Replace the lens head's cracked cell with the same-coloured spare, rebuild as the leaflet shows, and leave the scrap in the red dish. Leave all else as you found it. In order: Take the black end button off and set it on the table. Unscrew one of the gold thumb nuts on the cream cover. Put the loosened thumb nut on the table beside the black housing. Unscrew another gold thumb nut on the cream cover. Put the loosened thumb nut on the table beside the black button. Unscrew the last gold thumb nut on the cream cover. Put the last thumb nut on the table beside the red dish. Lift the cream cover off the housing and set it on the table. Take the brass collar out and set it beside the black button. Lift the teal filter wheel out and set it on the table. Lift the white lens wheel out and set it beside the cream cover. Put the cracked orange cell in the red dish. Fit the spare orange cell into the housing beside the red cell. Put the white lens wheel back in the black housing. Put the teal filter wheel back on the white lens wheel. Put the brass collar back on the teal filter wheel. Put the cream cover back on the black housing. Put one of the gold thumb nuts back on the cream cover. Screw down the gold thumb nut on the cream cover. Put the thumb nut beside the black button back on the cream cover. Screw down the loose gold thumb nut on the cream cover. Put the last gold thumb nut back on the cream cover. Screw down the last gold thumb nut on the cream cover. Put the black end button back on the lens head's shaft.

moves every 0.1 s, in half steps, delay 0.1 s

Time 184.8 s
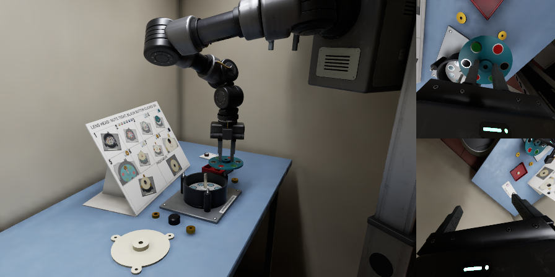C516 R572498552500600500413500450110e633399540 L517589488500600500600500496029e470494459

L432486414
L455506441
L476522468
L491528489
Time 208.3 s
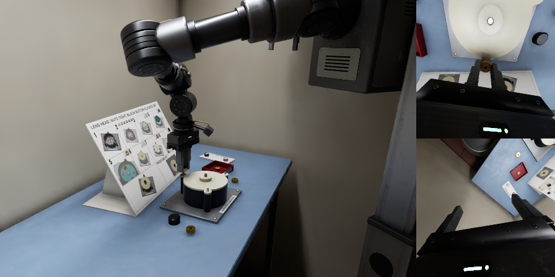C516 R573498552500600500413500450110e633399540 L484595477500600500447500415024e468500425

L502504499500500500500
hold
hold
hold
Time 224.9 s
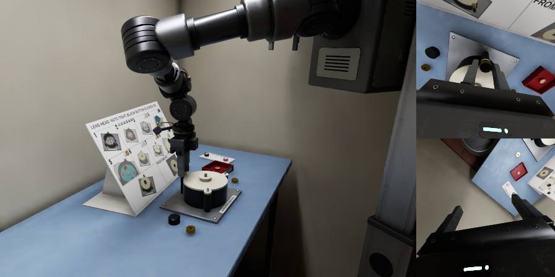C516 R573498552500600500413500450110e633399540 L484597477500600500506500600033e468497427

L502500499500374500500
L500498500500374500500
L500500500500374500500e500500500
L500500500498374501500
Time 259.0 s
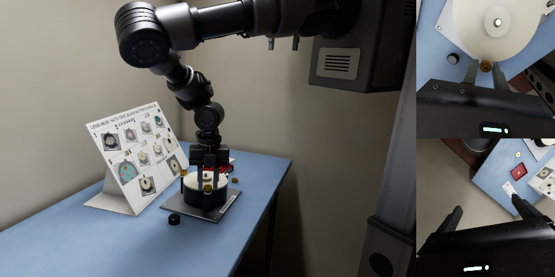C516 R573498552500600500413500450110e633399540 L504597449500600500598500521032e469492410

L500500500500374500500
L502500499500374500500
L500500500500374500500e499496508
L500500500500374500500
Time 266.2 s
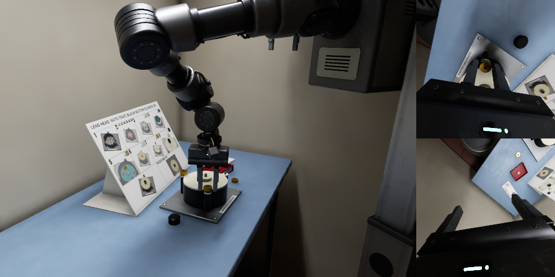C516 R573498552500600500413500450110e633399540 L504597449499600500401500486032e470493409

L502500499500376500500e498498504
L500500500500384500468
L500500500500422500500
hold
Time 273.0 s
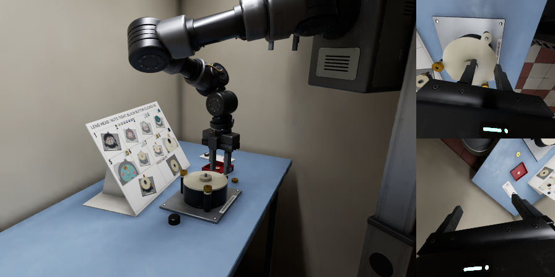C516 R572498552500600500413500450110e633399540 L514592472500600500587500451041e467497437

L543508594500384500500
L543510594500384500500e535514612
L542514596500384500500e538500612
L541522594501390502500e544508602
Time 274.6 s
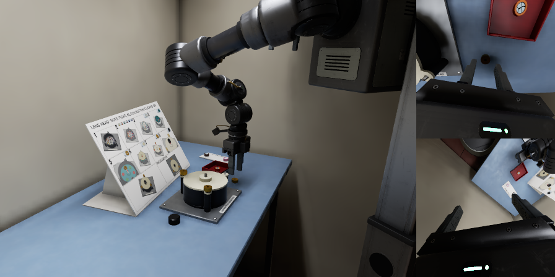C516 R573498552500600500413500450110e633399540 L529607505500600500563500578041e483510476

L500522500
L500542500
L502550499
L500540500
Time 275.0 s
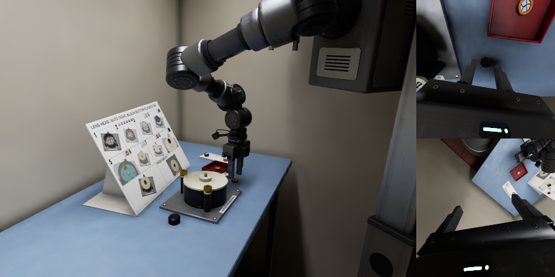C516 R573498552500600500413500450110e633399540 L529612505500600500563500578041e484513476

L500524500500500500500
hold
hold
L500500500500500500460
hold
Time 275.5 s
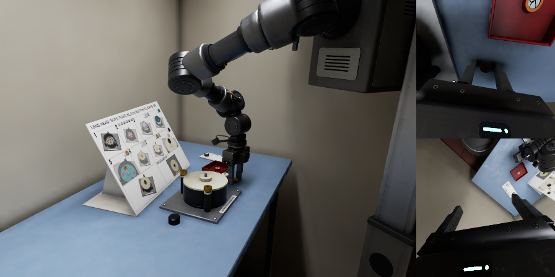C516 R573498552500600500413500450110e633399540 L529616505500600500563500578041e485516475

hold
hold
hold
hold
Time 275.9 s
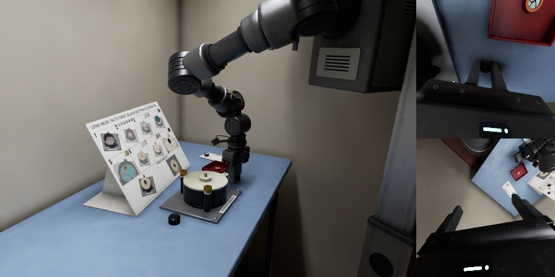C516 R573498552500600500413500450110e633399540 L529617505500600500563500578024e485516475

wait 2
L500482500500496500500
L499466496500488500500
L495454488500460500500
L492456475500428500500
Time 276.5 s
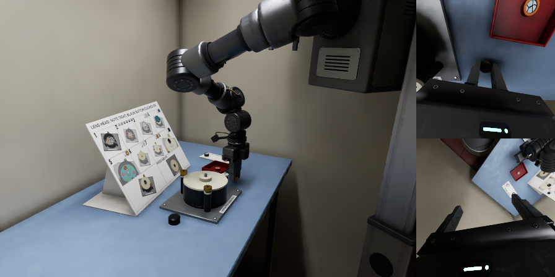C516 R573498552500600500413500450110e633399540 L528612505500600500558500582024e484514475

L487458466500400500500e476482468
L483464462500388500500e476484465
L483466462500384500500e477486464
L485466463500382500500e479482466
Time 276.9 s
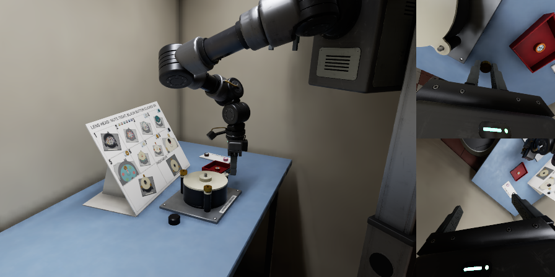C516 R573498552500600500413500450110e633399540 L526604498500600500493500600024e479511469

L485466463500382500500e479468476
L485466463499384498500e479466476
L486468462499384498500e480470473
L485468463499384498500e479462476
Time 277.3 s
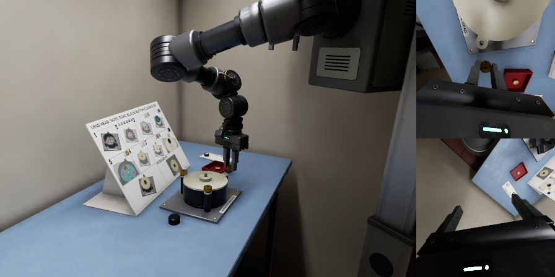C516 R573498552500600500413500450110e633399540 L522597491500600500423500563024e475506462

L483468462500382500500e481462474
L485470463500386500500
L488486468500400500500
L491506474499420498500
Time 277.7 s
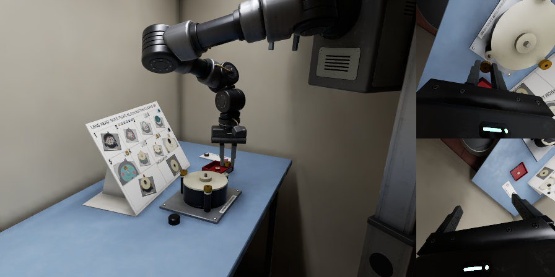C516 R573498552500600500413500450110e633399540 L519591483500600500401500489024e471499456

L494518484500452500500
L496522495500480500500
L500522500
L501520502
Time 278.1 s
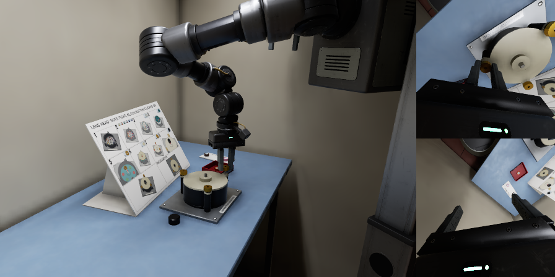C516 R572498552500600500413500450110e633399540 L518595481500600500408500461024e470502452

hold
L502504499
hold
hold
L500502500500548500500
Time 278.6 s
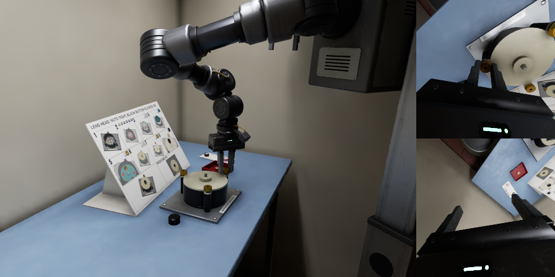C516 R573498552500600500413500450110e633399540 L518597481500600500408500461024e471503451

L500502500500598500500e500494506
L500502500500624500500
L500502500500628500500
L500502500500628500500
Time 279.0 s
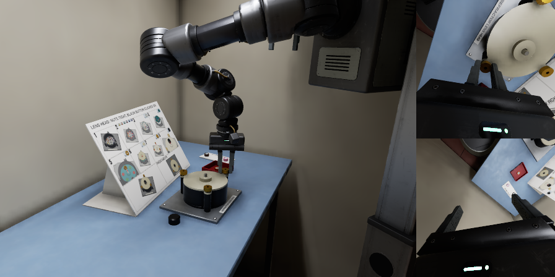C516 R573498552500600500413500450110e633399540 L518597481500600500401500513024e471502452

L502502499500628500500
L502502499500626500500e501496507
L502502499500626500500
L502502499500628500500
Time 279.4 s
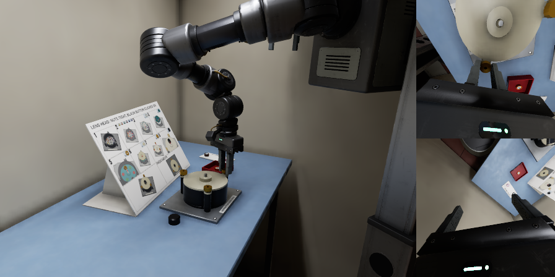C516 R573498552500600500413500450110e633399540 L518597481500600500446500584024e470501452

L502502499500628500500
L502502499500628500500e501494507
L502502499500626500500
L502502499500626500500
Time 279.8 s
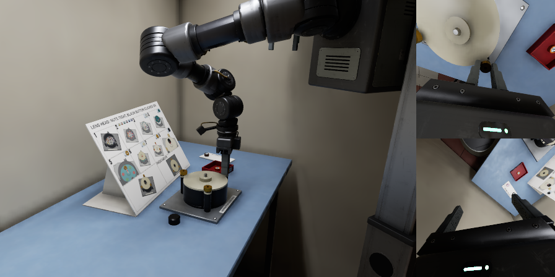C516 R573498552500600500413500450110e633399540 L518597481500600500531500595024e470501453

L502502499500628500500
L502502499500628500500e501494507
L502502499500628500500
L502502499500628500500
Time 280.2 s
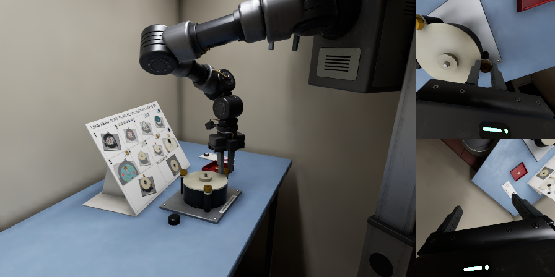C516 R573498552500600500413500450110e633399540 L518597481500600500596500527024e470499454

L502502499500628500500
L502502499500626500500
L502502499500628500500e501496507
L502502499500626500500
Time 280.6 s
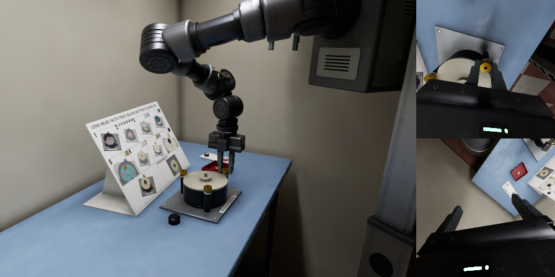C516 R573498552500600500413500450110e633399540 L518597481500600500588500453024e470499454

L500502500500628500500
L500502500500628500500
L500502500500618500500e501494507
L500502500500578500500
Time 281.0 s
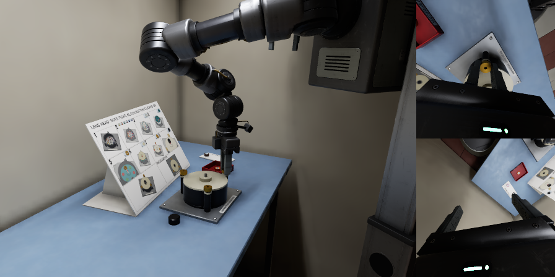C516 R573498552500600500413500450110e633399540 L518597481500600500520500402024e470498455

L500502500500534500510
L500502500500508500509
hold
hold
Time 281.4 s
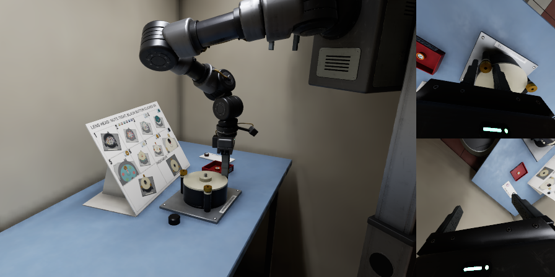C516 R573498552500600500413500450110e633399540 L518597481500600500485500401034e470498456

L502500499500492500500
L502498499500450500500
L500496500500406500500
L500496500500380500500
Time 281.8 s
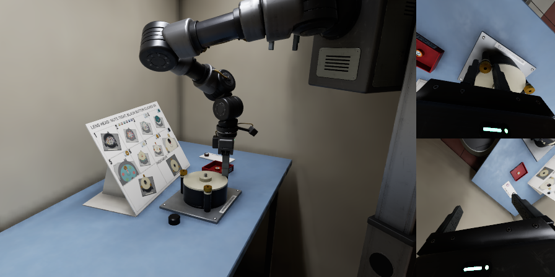C516 R573498552500600500413500450110e633399540 L518597481500600500498500400033e470498456

L500498500500374500500e503502500
L502500499500374500500
L501500502500374500500
L500500500500374500500
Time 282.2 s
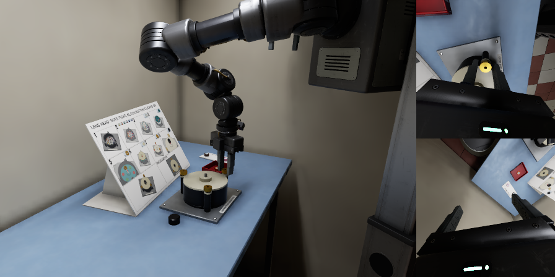C516 R572498552500600500413500450110e633399540 L518597481500600500574500432033e470498455

L500500500500372500500e503502500
L500500500498372501500
L500500500500374500500
L500500500500374500500
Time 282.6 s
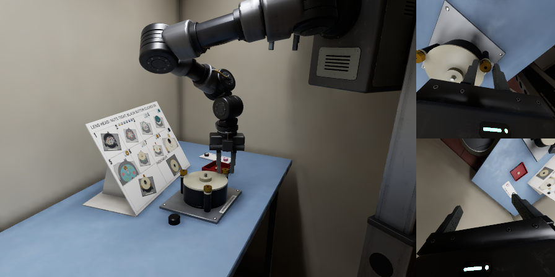C516 R573498552500600500413500450110e633399540 L518597481500600500599500514033e470499454

L500500500500374500500e500500500
L500500500498372501500
L500500500500372500500
L502500499500374500500
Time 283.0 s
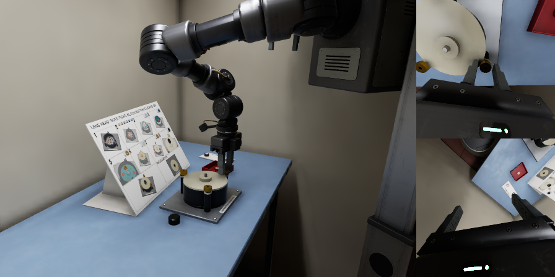C516 R573498552500600500413500450110e633399540 L518597481500600500552500585033e470500454

L502500499500372500500
L500498500500372500500e503500503
L500500500498372501500
L500500500500374500500
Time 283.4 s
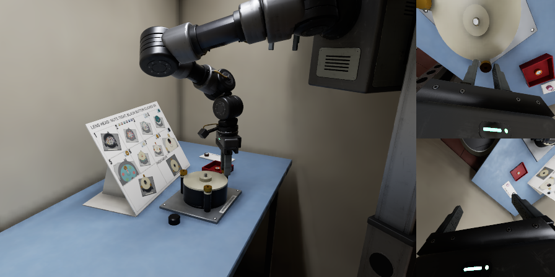C516 R573498552500600500413500450110e633399540 L518597481500600500467500594033e470501452

L501500502500372500500
L502500499500372500500
L500500500500374500500e501500502
L500500500500374500500
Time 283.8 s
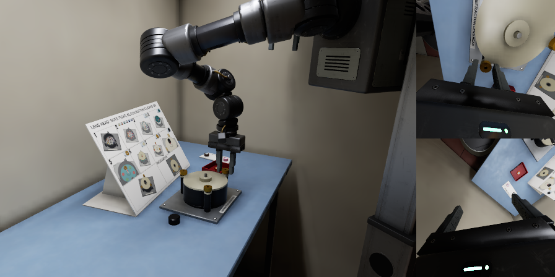C516 R573498552500600500413500450110e633399540 L518597481500600500406500534033e471502452

L500498500500382500467
L502500499500424500500
L500500500500468500500
hold
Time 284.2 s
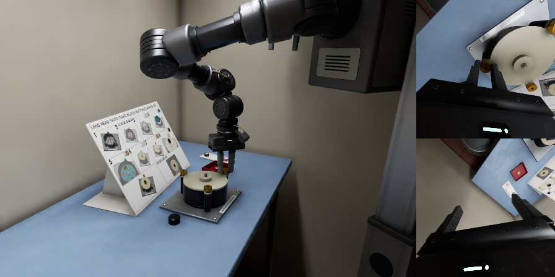C516 R573498552500600500413500450110e633399540 L518597481500600500408500461024e471502451

hold
hold
L500500500500548500500
L500500500500598500500e500494506
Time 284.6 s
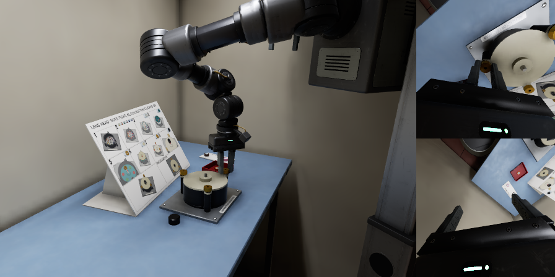C516 R573498552500600500413500450110e633399540 L518597481500600500408500460024e471502451

L500500500500624500500
L500500500500626500500
L500500500500624500500
L501500502500626500500e501494507
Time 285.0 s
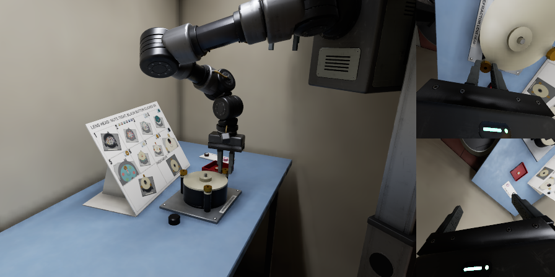C516 R573498552500600500413500450110e633399540 L518597481500600500409500542024e470502452

L501500502500626500500
L503500500500626500500
L503500500500626500500
L502500499500628500500e500494506
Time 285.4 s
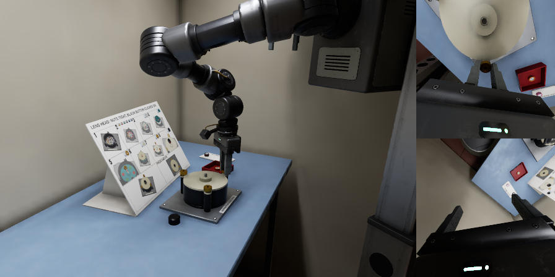C516 R572498552500600500413500450110e633399540 L518597481500600500474500596024e470501453

L502500499500626500500
L502500499500626500500
L502500499500626500500
L502500499500626500500e501494507
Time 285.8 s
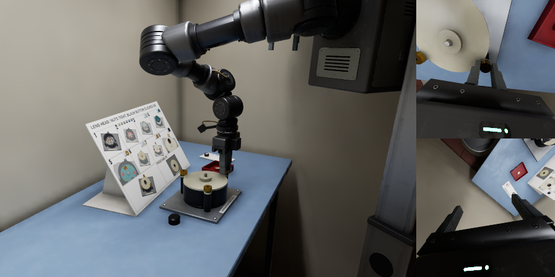C516 R573498552500600500413500450110e633399540 L518597481500600500557500582024e470500453

L502500499500626500500
L502500499500626500500
L502500499500626500500
L502500499500626500500
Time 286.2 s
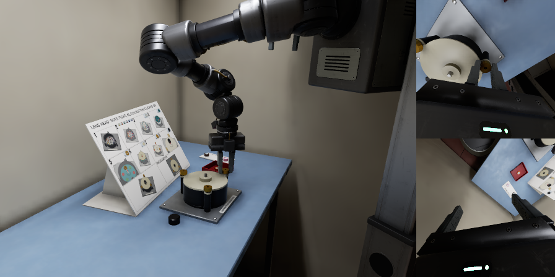C516 R573498552500600500413500450110e633399540 L518597481500600500600500509024e470499454

L502500499500628500500e502494509
L502500499500628500500
L502500499500626500500
L500500497500626500500
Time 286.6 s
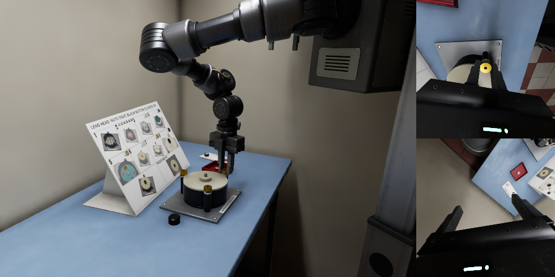C516 R573498552500600500413500450110e633399540 L518597481500600500570500428024e470498455

L499500498500624500500e501492507
L500500500500616500500
L500500500500578500500
L500500500500532500510
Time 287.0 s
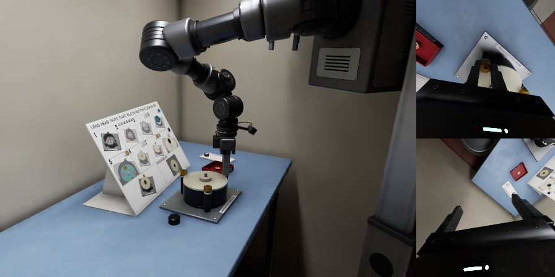C516 R573498552500600500413500450110e633399540 L518597481500600500495500400024e470497456

L500500500500508500509
hold
hold
L500500500500490500500
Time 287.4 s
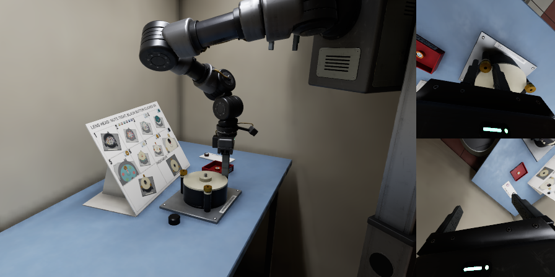C516 R573498552500600500413500450110e633399540 L518597481500600500488500401033e470497456

L500500500500450500500
L500500500500406500500
L500500500501380502500
L500500500501374502500e501502502
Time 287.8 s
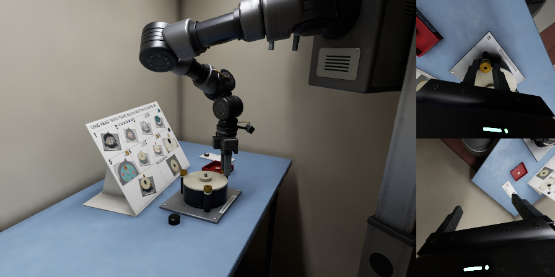C516 R573498552500600500413500450110e633399540 L518597481500600500530500405033e470498455

L502500499500374500500
L501498502500374500500
L502500499500376500500
L500500500500374500500
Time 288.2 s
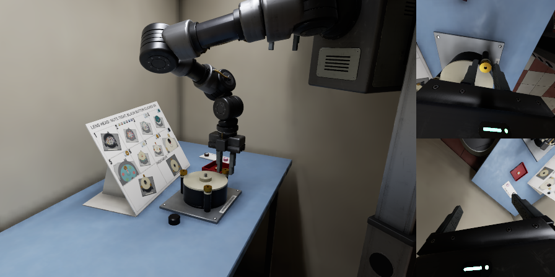C516 R573498552500600500413500450110e633399540 L518597481500600500593500462033e470499455

L499500498500374500500e500500497
L500500500500374500500
L500500500500374500500
L500500500500372500500
